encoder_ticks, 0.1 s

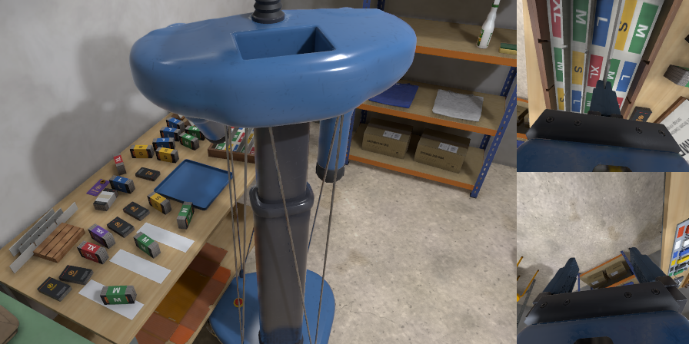R joints 20 -6 136 0 -111 34, 396 -331 142, 30 -11 -95, 78 60 18, 94. L joints -19 31 76 0 -107 -7, 583 38 86, 0 0 -100, 44 90 0, 2. Torso joints 681. Base. Camera -924 184 1040, 76 -12 -63, -18 -98 -3
2277,1974,3595,2050,788,2430,94,1828,2402,2909,2051,833,1969,2,681,0,0,2048

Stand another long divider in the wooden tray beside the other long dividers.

2277,1974,3595,2050,788,2429,94,1828,2401,2901,2050,842,1969,0,681,0,0,2048
